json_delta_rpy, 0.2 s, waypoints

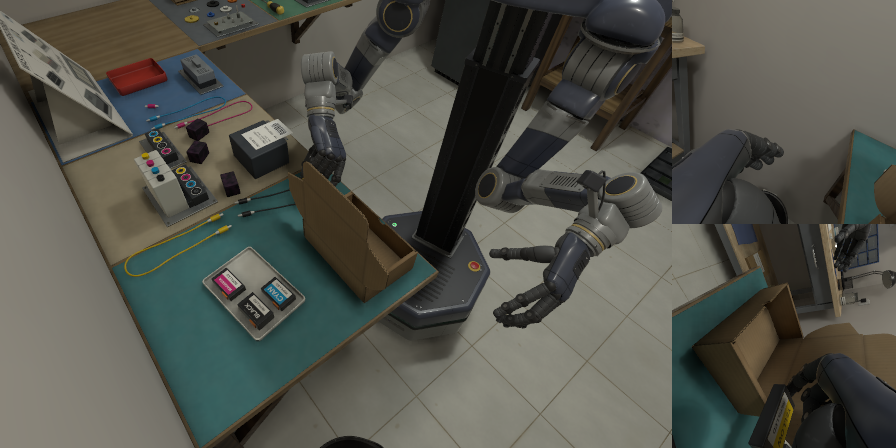R 446 -192 939, 56 -15 -82, 26 97 0, 40, tips 15 10 124, 15 85 125, 6 45 63, -10 42 56, -22 42 51. L 499 234 993, 33 -71 -62, -90 -43 0, 96, tips 15 12 123, 21 -106 124, 4 -106 125, -13 -107 122, -28 -104 102. Base. Camera 930 191 1562, -52 -35 -78, -57 82 1

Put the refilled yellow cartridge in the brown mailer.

{"right": {"position": {"x": 14.9, "y": 48.9, "z": -3.7}, "rotation": {"roll": -0.2, "pitch": 0.4, "yaw": -0.5}, "grip": 0.26, "thumb": {"thumb_x": 0.9, "thumb_y": 16.6, "thumb_z": -1.4}, "index": {"index_x": 1.3, "index_y": -16.9, "index_z": -1.5}, "middle": {"middle_x": 0.0, "middle_y": 0.0, "middle_z": -0.1}, "ring": {"ring_x": -0.5, "ring_y": -0.5, "ring_z": 0.7}, "little": {"little_x": 0.3, "little_y": 0.0, "little_z": -0.1}}, "left": {"position": {"x": -0.1, "y": -0.1, "z": 0.0}}, "base": {"forward": 0.1, "left": 0.0, "turn_left": 0.0}}
